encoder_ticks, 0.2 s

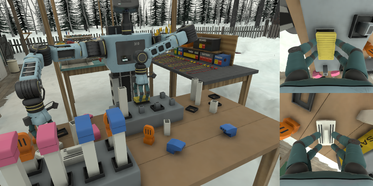R joints 108 77 -123 79 -83 76 139, 453 -524 78, -1 1 -100, 75 66 0, 25, tips 19 -21 131, 19 20 131, -19 21 131, -19 -20 131. L joints 106 10 -107 109 -84 70 96, 357 -45 117, 7 -4 -100, 100 0 7, 39, tips 19 27 131, 19 -29 131, -19 -29 131, -19 27 131. Torso joints 651. Base. Camera 1124 -362 505, -85 34 -40, 39 92 -4
3280,2923,647,2951,1107,2914,3627,25,19,-21,131,19,20,131,-19,21,131,-19,-20,131,3254,2166,832,3293,1094,2844,3143,39,19,27,131,19,-29,131,-19,-29,131,-19,27,131,651,0,0,2048

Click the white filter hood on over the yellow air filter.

3255,2924,671,2944,1101,2909,3622,24,19,-21,131,19,20,131,-19,21,131,-19,-20,131,3255,2166,833,3292,1095,2845,3142,25,19,7,124,19,5,117,-19,5,117,-19,-4,118,651,0,0,2048
